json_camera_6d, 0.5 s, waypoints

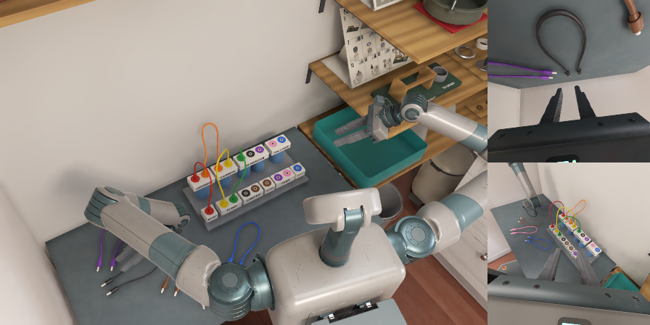R 314 -84 1523, -71 30 63, 22 -76 61, 40. L -418 347 1594, -75 65 9, 53 68 -51, 31. Base. Camera 1559, 3 -62 -78
{"right": {"position": [0.314, -0.084, 1.523], "rotation": [-0.666, -0.574, -0.477, 0.217, -0.760, 0.612], "gripper": 0.040}, "left": {"position": [-0.418, 0.347, 1.594], "rotation": [0.393, 0.340, 0.854, 0.529, 0.677, -0.512], "gripper": 0.031}, "base": [0.000, 0.000, 0.000]}

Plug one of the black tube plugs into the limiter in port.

{"right": {"position": [0.314, -0.083, 1.522], "rotation": [-0.666, -0.574, -0.477, 0.217, -0.761, 0.612], "gripper": 0.040}, "left": {"position": [-0.466, 0.402, 1.617], "rotation": [0.405, 0.359, 0.841, 0.488, 0.693, -0.531], "gripper": 0.031}, "base": [0.000, 0.000, 0.000]}
